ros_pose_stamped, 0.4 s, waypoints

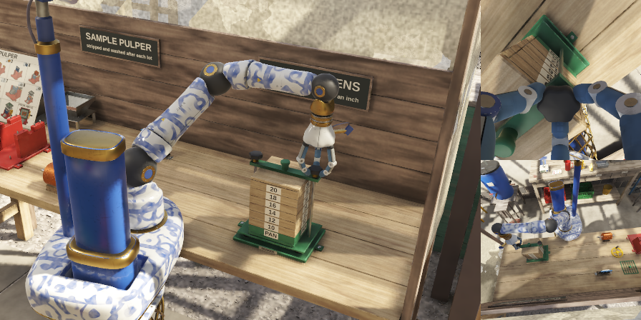R 216 -478 1067, 2 1 -100, -100 -6 -2, 29, tips 0 -24 146, 19 10 145, -19 10 146. Base. Camera -1229 -609 1859, 86 21 -47, 25 -97 3
pose: {position: {x: 0.2161, y: -0.4783, z: 1.0674}, orientation: {x: -0.727, y: 0.686, z: -0.002, w: 0.010}}
gripper: {position: 0.0287}
thumb: {thumb_x: 0.0000, thumb_y: -0.0244, thumb_z: 0.1465}
index: {index_x: 0.0186, index_y: 0.0103, index_z: 0.1451}
middle: {middle_x: -0.0190, middle_y: 0.0100, middle_z: 0.1457}
base: {forward: 0.0000, left: 0.0000, turn_left: 0.000}

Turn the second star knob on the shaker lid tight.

pose: {position: {x: 0.2150, y: -0.4773, z: 1.0669}, orientation: {x: -0.359, y: 0.933, z: 0.006, w: 0.013}}
gripper: {position: 0.0138}
thumb: {thumb_x: 0.0000, thumb_y: 0.0024, thumb_z: 0.1324}
index: {index_x: -0.0110, index_y: -0.0049, index_z: 0.1262}
middle: {middle_x: 0.0102, middle_y: -0.0086, middle_z: 0.1247}
base: {forward: 0.0001, left: 0.0000, turn_left: 0.000}
